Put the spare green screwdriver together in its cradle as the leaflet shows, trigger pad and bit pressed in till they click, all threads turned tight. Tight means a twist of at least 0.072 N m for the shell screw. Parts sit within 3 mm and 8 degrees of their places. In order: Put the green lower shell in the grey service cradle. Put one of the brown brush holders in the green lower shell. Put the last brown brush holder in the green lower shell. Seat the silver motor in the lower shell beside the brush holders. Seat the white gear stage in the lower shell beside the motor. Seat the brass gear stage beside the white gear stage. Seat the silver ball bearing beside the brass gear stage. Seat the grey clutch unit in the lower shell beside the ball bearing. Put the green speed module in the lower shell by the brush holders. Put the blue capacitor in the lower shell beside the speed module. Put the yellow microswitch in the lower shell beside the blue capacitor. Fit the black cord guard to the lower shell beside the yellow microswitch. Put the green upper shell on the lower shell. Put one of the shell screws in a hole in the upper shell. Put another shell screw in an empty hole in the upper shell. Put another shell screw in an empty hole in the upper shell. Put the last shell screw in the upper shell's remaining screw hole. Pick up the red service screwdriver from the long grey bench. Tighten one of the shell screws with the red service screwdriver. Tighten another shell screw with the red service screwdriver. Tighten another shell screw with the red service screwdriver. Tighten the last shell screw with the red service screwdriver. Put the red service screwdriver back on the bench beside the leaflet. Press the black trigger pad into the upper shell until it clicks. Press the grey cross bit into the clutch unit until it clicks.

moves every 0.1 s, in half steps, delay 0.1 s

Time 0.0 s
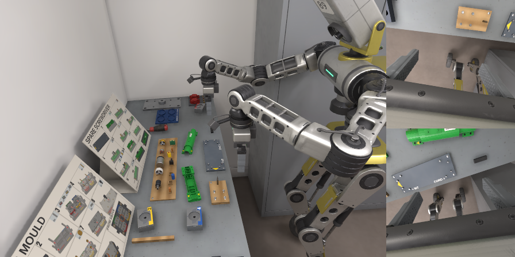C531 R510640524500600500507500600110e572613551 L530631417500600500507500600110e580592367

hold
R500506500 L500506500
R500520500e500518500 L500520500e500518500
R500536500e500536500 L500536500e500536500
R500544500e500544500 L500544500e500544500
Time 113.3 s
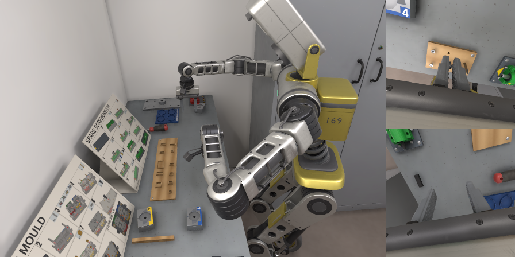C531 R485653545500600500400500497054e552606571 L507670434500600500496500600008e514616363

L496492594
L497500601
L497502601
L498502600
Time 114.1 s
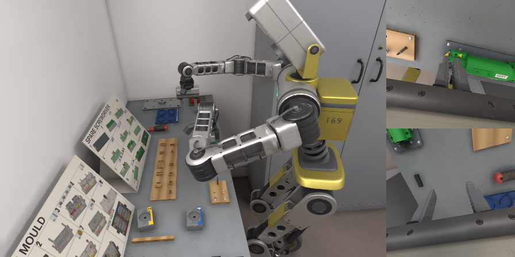C531 R485653545500600500400500497054e552606571 L506669472500600499496501600008e500621400

L499542506
L500526500
hold
hold
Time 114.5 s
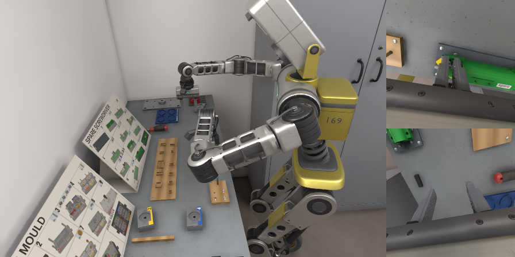C531 R485653545500600500400500497054e552606571 L506677474500600500496501600008e501624402

hold
L500500500
L500502500
L500508500
L500512500
L500512500
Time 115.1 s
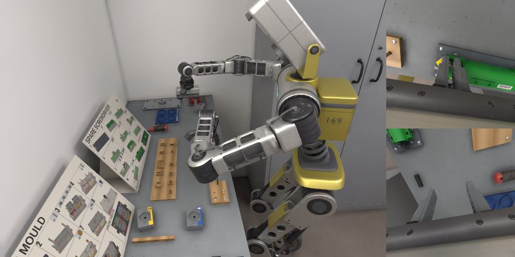C531 R485653545500600500400500497054e552606571 L506678474500600500496500600008e502625402

L500512500
L500508500
hold
hold
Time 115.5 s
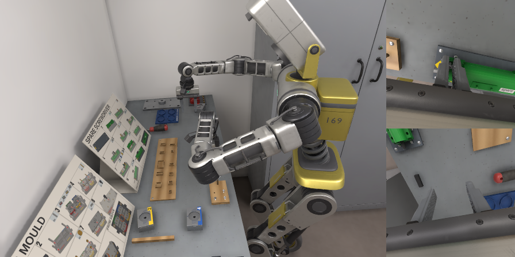C531 R485653545500600500400500497054e552606571 L506680474500600500496500600008e502625402

L500502500
L498502499
hold
L499502497
L503500497
hold
